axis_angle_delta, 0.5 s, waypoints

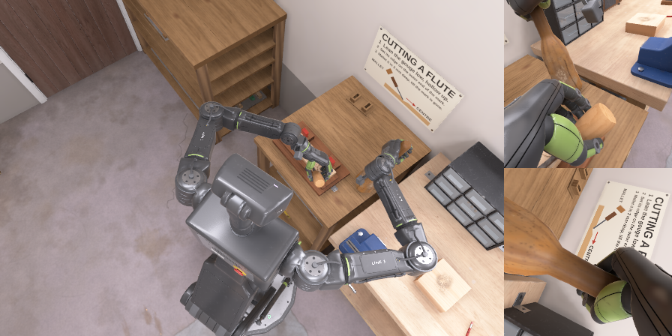R 622 -283 1063, 53 -67 -52, 74 67 -11, 0, tips 14 48 119, 22 49 124, 4 45 120, -13 52 121, -28 53 109. L 405 -62 979, -37 -32 -87, -60 80 -4, 32, tips 15 -23 124, 21 -71 125, 4 -69 125, -13 -65 121, -28 -67 109. Base. Camera -173 -203 2278, 33 26 -91, 59 -81 -2

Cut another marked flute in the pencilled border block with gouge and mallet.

right position: -0.4 0.2 -0.9; rotation: 0.00 1.00 0.07 1.1; gripper: 1.8; thumb: 0.0 -1.7 0.6; index: -0.1 1.2 0.1; middle: -0.1 1.6 0.5; ring: 0.0 1.0 0.0; little: 0.1 1.1 0.0
left position: 0.0 0.0 0.0; gripper: 1.7; thumb: 0.3 -3.6 -1.4; index: -0.1 2.1 -0.7; middle: 0.1 0.9 -0.2; ring: 0.1 0.4 -0.1; little: 0.0 -0.1 0.0
base: 0.0 0.0 0.0
